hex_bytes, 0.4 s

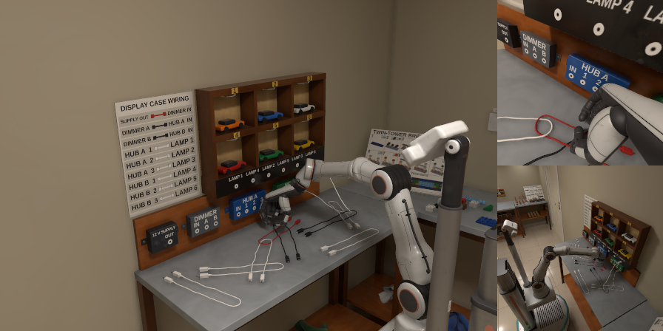R 69 802 1643, -18 95 -25, -80 1 60, 4, tips 25 49 154, 26 85 157, 9 62 105, -14 57 94, -31 56 84. Base. Camera 835, -1 31 95, 100 4 0

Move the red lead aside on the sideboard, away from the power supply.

82B7FE8328108527FBF9D800800800800800800800800800800800800800800800800800800
